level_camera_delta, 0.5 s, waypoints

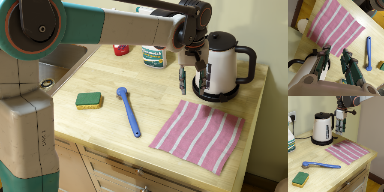R 84 641 715, -1 100 1, -99 -1 11, 42. Camera 1722, -8 68 73, 99 11 0

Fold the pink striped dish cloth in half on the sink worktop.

R664576479500459499500
